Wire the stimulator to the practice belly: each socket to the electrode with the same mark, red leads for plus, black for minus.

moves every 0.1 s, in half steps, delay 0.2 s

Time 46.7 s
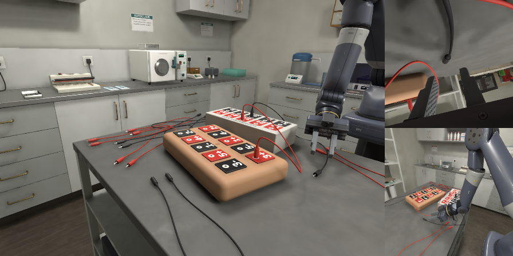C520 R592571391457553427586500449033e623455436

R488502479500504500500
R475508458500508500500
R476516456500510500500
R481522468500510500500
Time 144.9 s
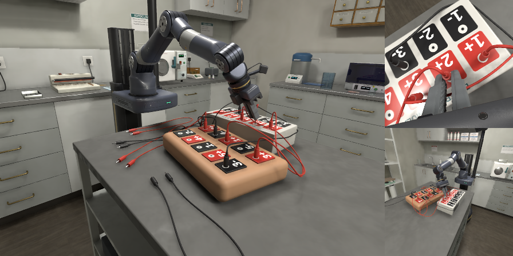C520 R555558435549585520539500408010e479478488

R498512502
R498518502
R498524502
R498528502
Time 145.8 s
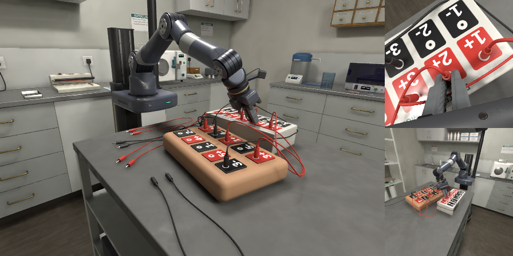C520 R555562435550584521539500408010e480480487

R498498502
R498494502
hold
R498494502500500500500
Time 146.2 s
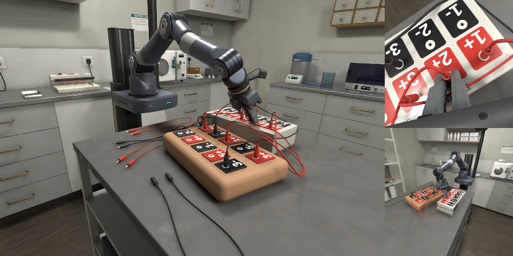C520 R555562435549585521539500408010e480480487

hold
hold
R498494502500500500518
hold
hold
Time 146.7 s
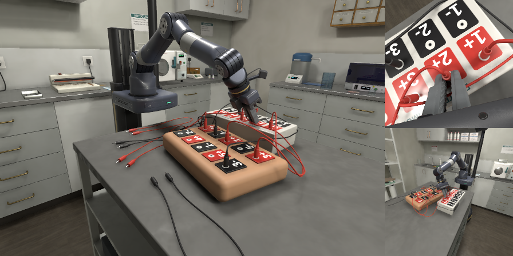C520 R555561435548585520539500408014e480480487

hold
R494494499500500500490
R486480496
R477462493500500498496
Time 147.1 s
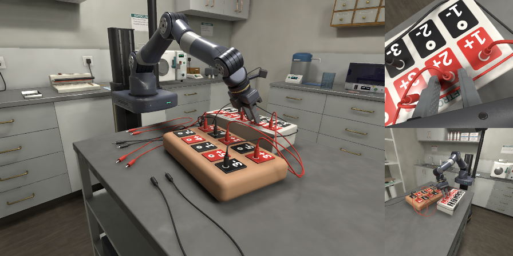C520 R555561435548585520539500408023e480479487

R471448491
R472440495504508504500
R477436503507520513500
R477446522508526517500
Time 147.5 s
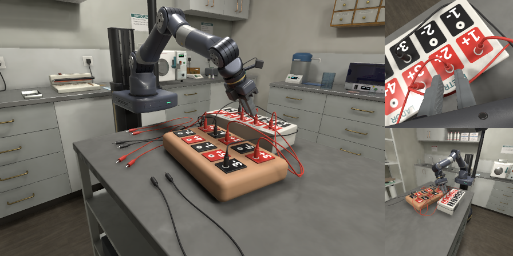C520 R549551433548585520536501407019e476473488

R471464543510530519500
R465480558510530519500
R463488562510530517500
R463494562510530517500
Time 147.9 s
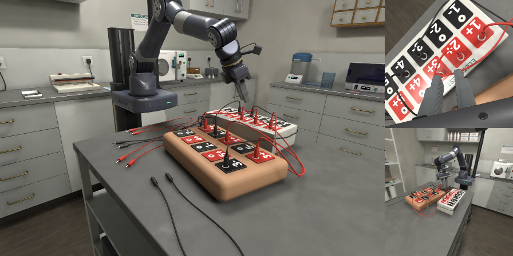C520 R544542441540590516514512402019e473461497

R463496562510530519500
R465496560510530519500
R465496562512530519500
R463498562512528517500
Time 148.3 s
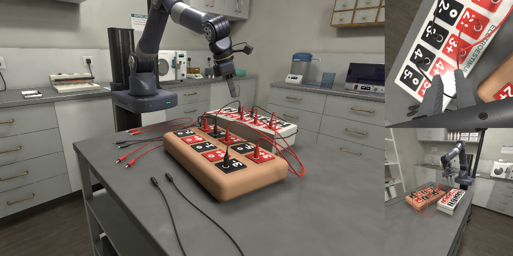C520 R536541455531594515489519402019e469450506

R463498562510528517500
R465496562510530519500
R465496562510530519500
R465498562510530519500
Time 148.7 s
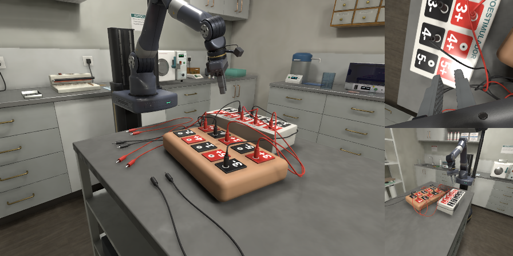C520 R528541468521596516465523409019e466443515

R465500562512530517500
R465504560512530517500
R465510558510530519500
R468518555510530519500
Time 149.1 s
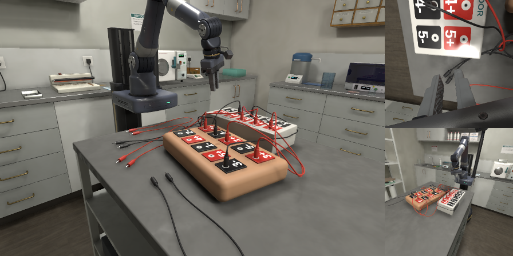C520 R521541482512597520442523422019e463439521

R472528551510530517500
R477540544512530517500
R482552534512530517500
R489560523510530519500
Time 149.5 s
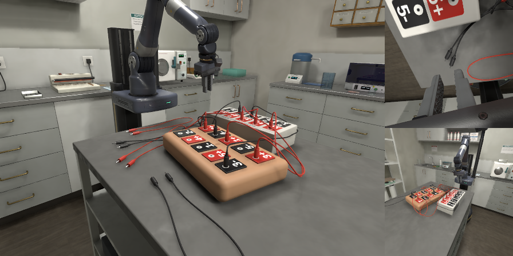C520 R514549494502596527421518442019e464438523

R494564515510528519500
R497564506510528517500
R500564502510530517500
R502558500510530517500
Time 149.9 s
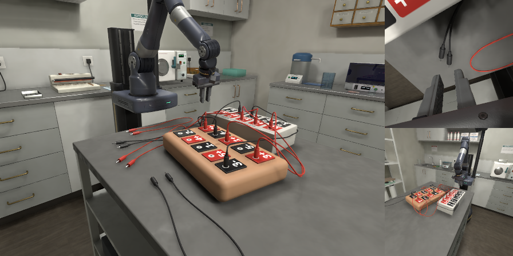C520 R513561497496594534409510460019e472445517

R502546500510530517500
R500528500507524513500
R498510500
hold
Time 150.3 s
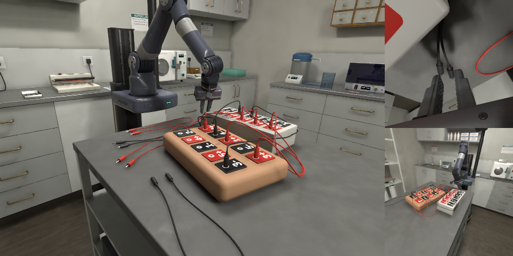C520 R514572496492591541402500481019e478453510

R498498502500500500500
hold
hold
R496506522500502500500
R489512543500504500500
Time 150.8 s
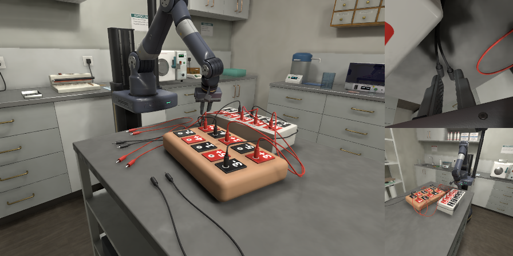C520 R514572497492591542402500482019e478453510

R486512553500506500500
R489514547500506498500
R492520533
R496524520
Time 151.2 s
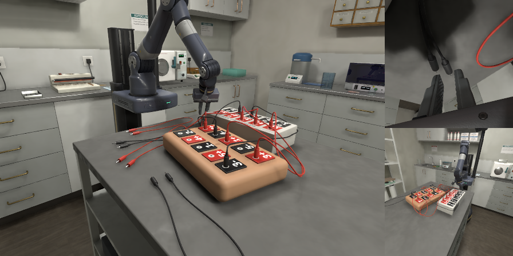C520 R512575506494591542401500486019e479451513

R497522510
R498518502
R498510500
R500504500
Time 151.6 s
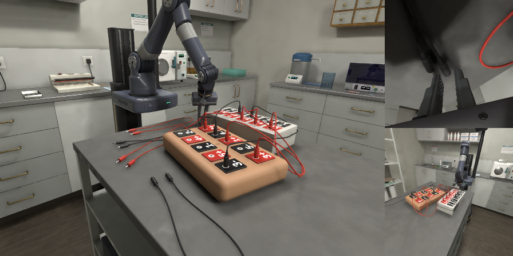C520 R511580509494591542401500486019e481454513

hold
hold
R498498500500500500481
hold
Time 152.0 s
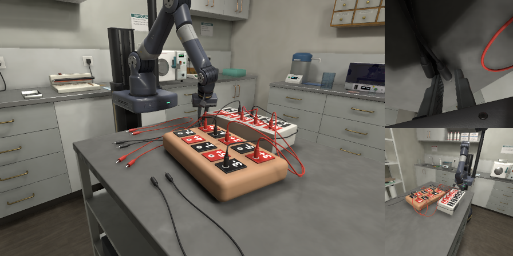C520 R511581509494591542401500486018e481454512

hold
hold
hold
hold
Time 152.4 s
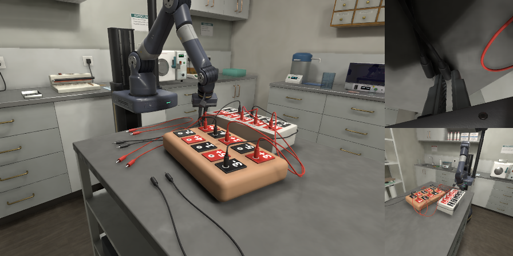C520 R511581509494591542401500486010e481454512

R500498514500506500500
R505496531500514500500
R509494545500522500500
R510496551500526500500
R508500549500522500500
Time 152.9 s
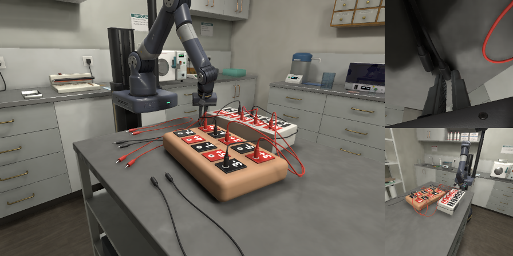C520 R513580515498591542400500496010e481452515

R508502539500518498523
R503502523502512498500
R499500508502504500500
hold
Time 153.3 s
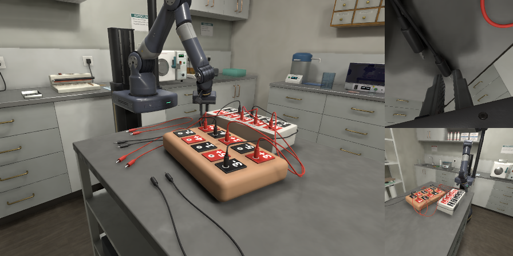C520 R515580523504591542400500510024e482450519

R498498500
hold
R496496498502502498500
R493484487513508495500
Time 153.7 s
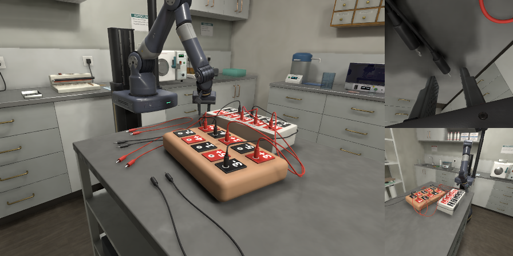C520 R515580523504591542400500509033e482450519

R491470477523514493500
R489466473527518491500
R487468472529518491500
R489476473529518491500
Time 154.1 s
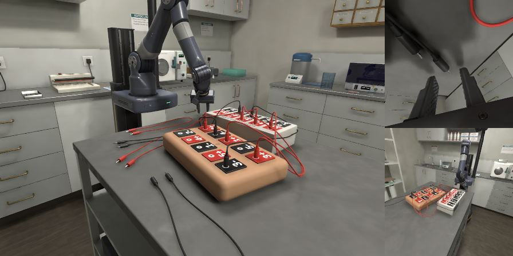C520 R513575519513583554402502519033e477450513

R489482473529518491500
R489488473529518491500
R487492472531518493500
R487496472529518493500
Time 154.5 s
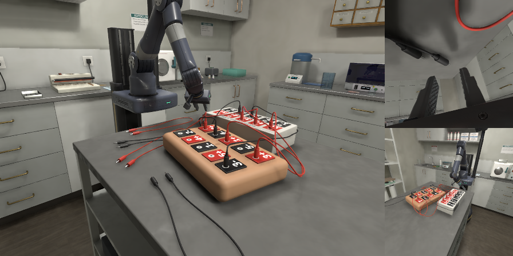C520 R511571513526568568406503533033e472455502

R489500475527518491500
R494500485517510494500
hold
hold
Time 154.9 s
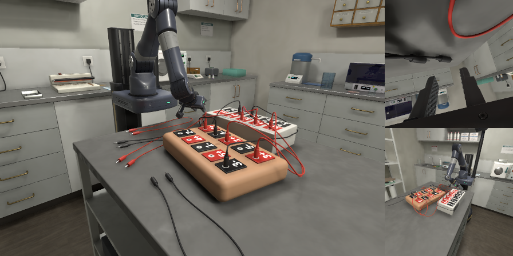C520 R509571508538553576410500544033e469462493

R498500502
hold
hold
R512504519500500500493
R522510537
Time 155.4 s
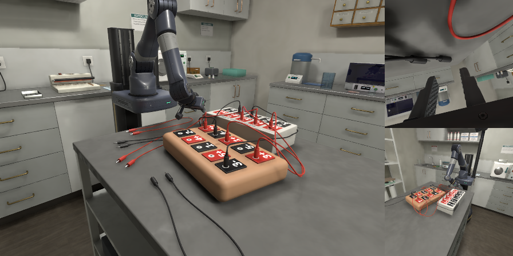C520 R509571508538553576410500544033e469462493

R524518539
R517522530
R512526521
R507530513
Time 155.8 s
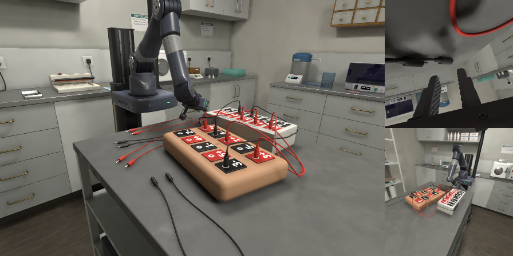C520 R514575515537553576410500544026e474464494

R502524504
R498516500
R498508500
hold
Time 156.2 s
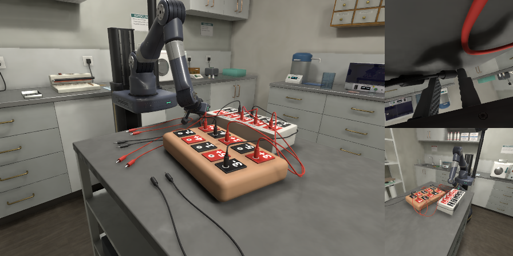C520 R515580516538553576410500544026e477468493

R500504502498502500473
hold
R500504500498500500500
hold
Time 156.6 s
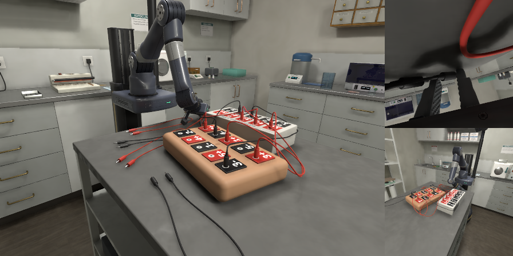C520 R514580517538552576411500545015e477468493

hold
hold
hold
hold
R508484497
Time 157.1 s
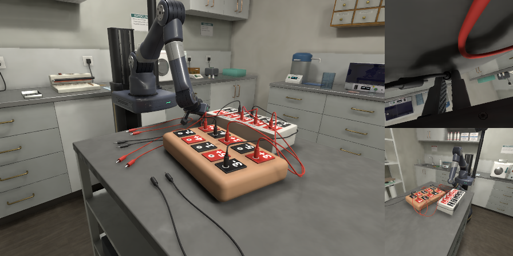C520 R514580517537552577410500544010e477468493

R515460494
R517430492
R519412488500502502500
R524402487491506511500
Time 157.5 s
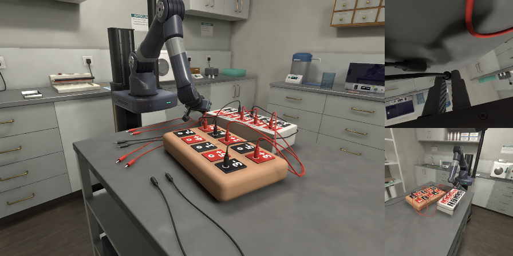C520 R517572515538553576410500545010e475462497

R525400489482510520500
R524402487477512524500
R520406480477512526500
R510410463477512526500
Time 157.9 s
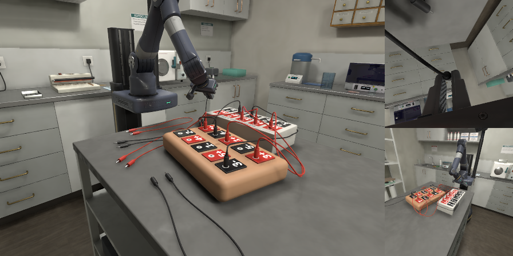C520 R523550512535566566414494551010e468445513

R500420446477512526500
R486440428477512526500
R473460416475512525500
R464480411475514525500
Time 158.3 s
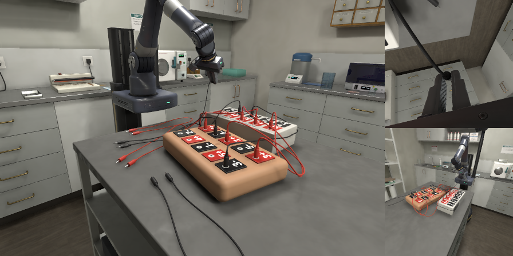C520 R524534500525583550421488559010e461437523

R460494409475514525500
R456502408477512526500
R456504406477512526500
R456504406475512525500
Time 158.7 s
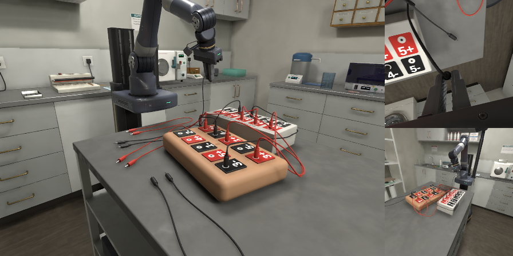C520 R515531481512594532429485569010e460438520

R456504408475512525500
R454504408475512525500
R454504408475512525500
R456502408477512526500
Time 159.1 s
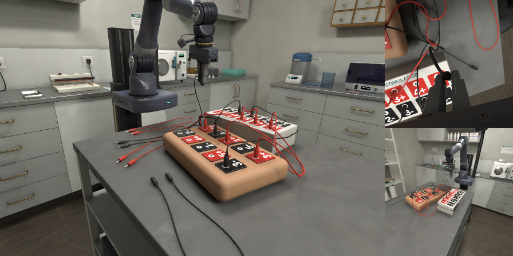C520 R506532460496599514439486578010e461441514

R454504406477512528500
R454508406475512527500
R456512408475512525500
R460524411475512525500
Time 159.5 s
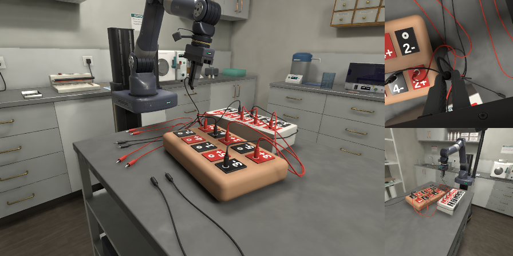C520 R496533437474597496451490586010e465448506

R467542416475510525500
R480566431475510525500
R492582451477510526500
R501578472486506517500
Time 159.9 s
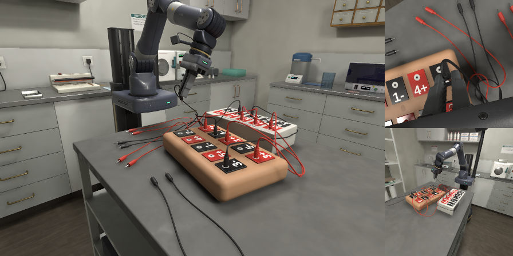C520 R490542421458589484459497591010e470459496

R504560486
R500532496
hold
hold
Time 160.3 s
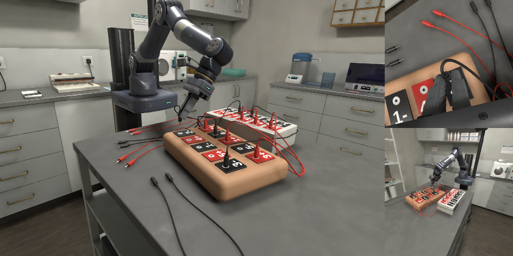C520 R490555417451585480462500592010e475468492

R498500502
hold
hold
R500512502
R500524502
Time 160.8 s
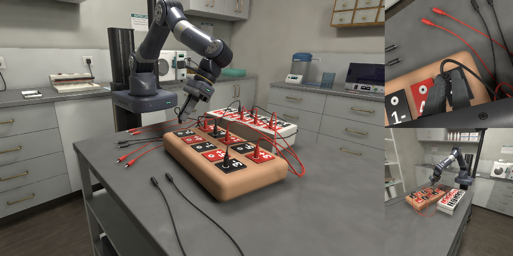C520 R490555417451585480461500592010e475468491

R500522502
R498512502
R498508502
R498510502
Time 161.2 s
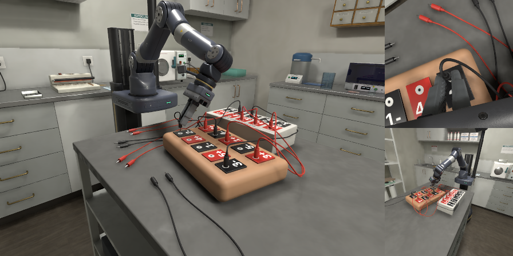C520 R490559417451585480462500592010e476470491

R498510502
R500510502
R500514502
R500520502
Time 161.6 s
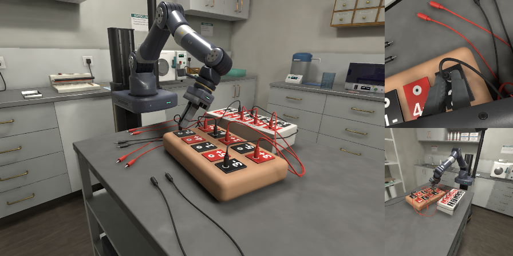C520 R490561417451585480461500592010e476471490

R500522502
R500526502
hold
R500520502
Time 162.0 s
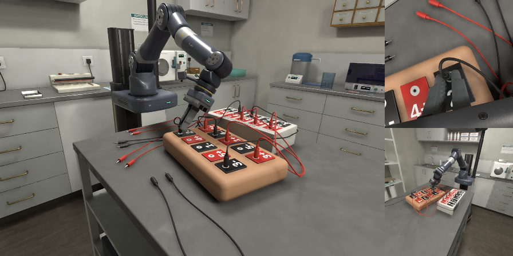C520 R490564417450584479462500592010e477473489

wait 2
R500510502
R500502502
R500500502
R500496502
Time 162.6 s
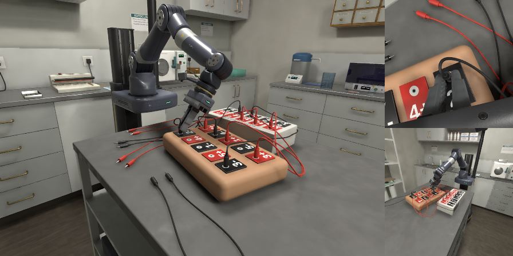C520 R490564417450584479462500592010e477473490

hold
hold
R500496502500500498517
hold
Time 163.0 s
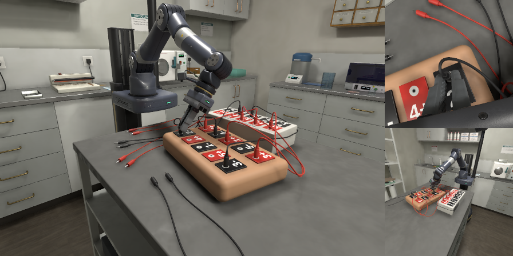C520 R490564417451585480461499592010e477472490

hold
hold
hold
hold
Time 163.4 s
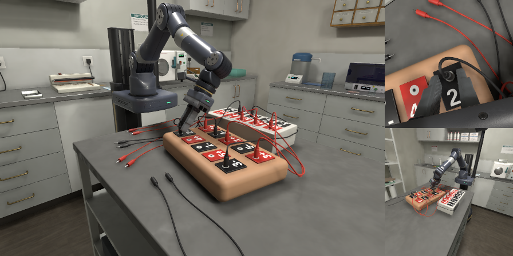C520 R491563417451585480461500592027e476472490

R504490502500500500519
R513474508
R521452512
R526434515
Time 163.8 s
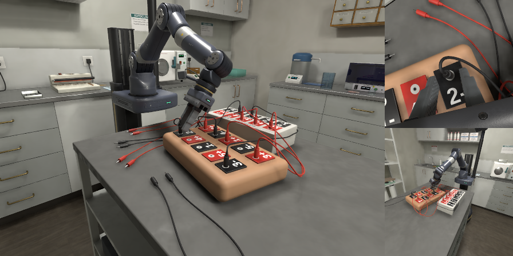C520 R492561417451585480461500592041e477471491

R526430523503500492500
R516438540510498479500
R509456559516498470500
R509474576516498468500
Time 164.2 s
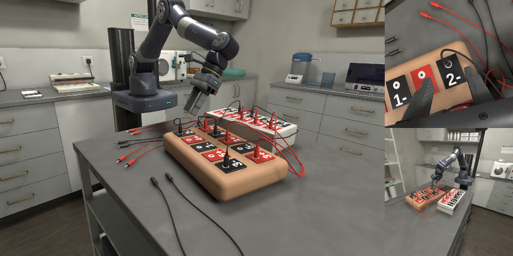C520 R497547423458589483461499592046e475462496

R511486584516498466500
R513492584518498466500
R512496586518498466500
R512498586518498466500
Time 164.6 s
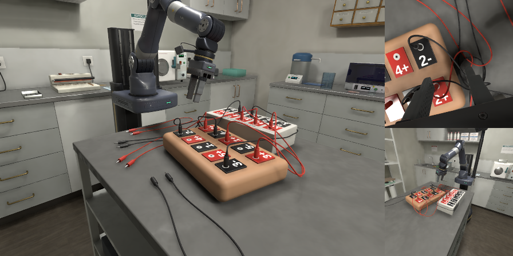C520 R500543440482598494459498591046e466448506

R510496586518498466500
R511496584518496466500
R511496584516496466500
R510496586516498466500
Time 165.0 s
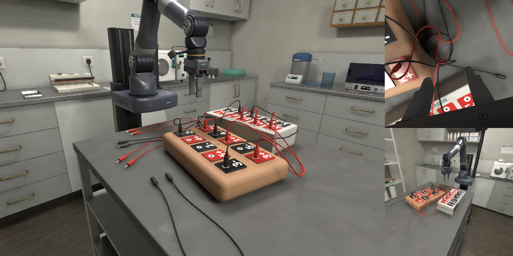C520 R503543459507600506457497590046e458440515

R508500586518498468500
R509508584518496466500
R509520578518496466500
R510534572518498466500
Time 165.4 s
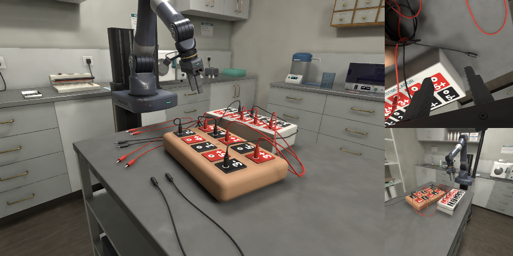C520 R505543477532593519455498589046e451435522

R508548557518498466500
R503564541518496466500
R501576522516496466500
R499580510516498466500
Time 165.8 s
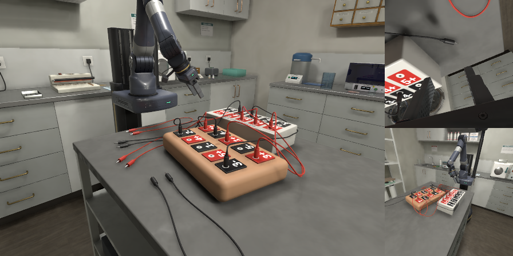C520 R507553490554579531452498588046e452438515

R498572502516498468500
R496558500516498466500
R496536500511498473500
R498514500506498487500
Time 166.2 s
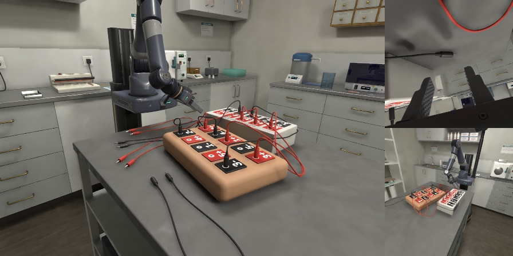C520 R507569491571558540451499587046e455454493

hold
hold
R524504515
R547510526
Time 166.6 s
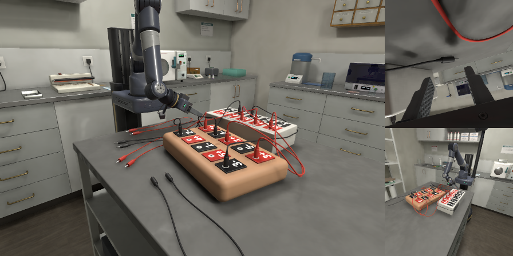C520 R506571491574553542450500587046e455459489

R547516528
R536520522
R525526513
R513530508
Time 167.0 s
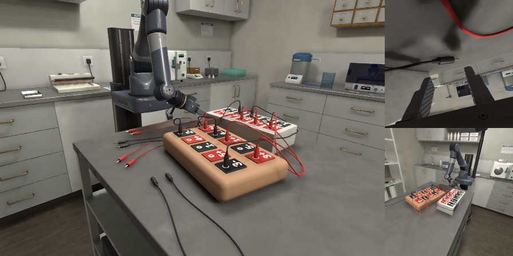C520 R516575496574553542450500587046e463461490

R506524505
R500516502
R498508500
hold
